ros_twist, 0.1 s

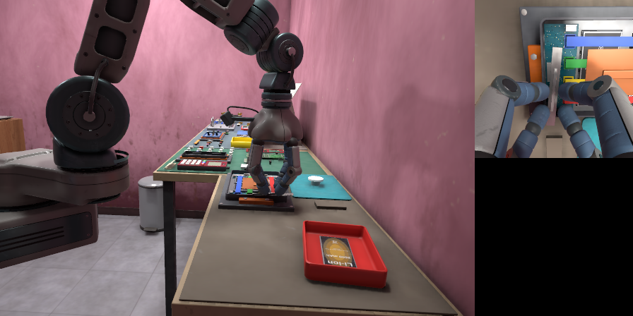R 454 -251 44, 0 0 -100, 100 2 0, 22, tips 0 -20 157, 21 0 157, 0 20 157, -21 0 158. Base. Camera -26 -689 240, 64 74 -21, 76 -65 3

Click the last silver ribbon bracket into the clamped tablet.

twist: {linear: {x: 0.007, y: 0.017, z: 0.002}, angular: {x: 0.00, y: 0.00, z: 0.00}}
gripper: {position: 0.022}
thumb: {thumb_x: 0.000, thumb_y: 0.000, thumb_z: 0.000}
index: {index_x: 0.000, index_y: 0.000, index_z: 0.000}
middle: {middle_x: 0.000, middle_y: 0.000, middle_z: 0.000}
ring: {ring_x: 0.000, ring_y: 0.000, ring_z: 0.000}
cmd_vel: {linear: {x: 0.000, y: 0.000}, angular: {z: 0.00}}
